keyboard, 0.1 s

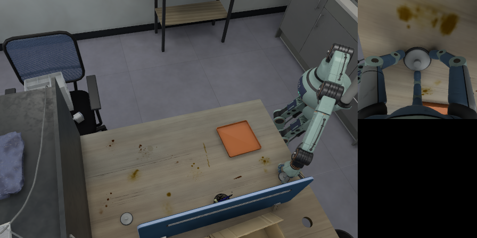R 701 1497 657, 0 100 0, -100 0 -4, 59, tips 0 -38 146, 32 18 147, -33 19 147. Base. Camera 2262, 5 82 57, 100 -6 0

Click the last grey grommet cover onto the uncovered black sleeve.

> a1 r7 w1 x4
